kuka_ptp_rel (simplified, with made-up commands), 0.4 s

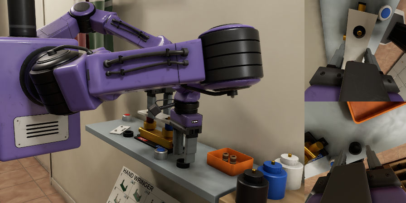R joints 111 55 63 123 -58 -91 102, 417 -187 36, 0 0 -100, -18 -98 0, 55. L joints 125 12 60 95 -32 -82 5, 460 -4 107, 0 0 -100, -100 -7 0, 55. Torso joints 691. Base. Camera -95 -771 347, 55 81 -21, 83 -56 3

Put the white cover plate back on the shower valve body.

R: PTP_REL {A1 -1.94, A2 -0.50, A3 -1.13, A4 -0.39, A5 -3.21, A6 2.45, A7 -0.52}
L: PTP_REL {A1 -1.48, A2 -0.70, A3 -1.16, A4 0.35, A5 -2.23, A6 2.60, A7 -0.24}
L: GRIP(45.0)
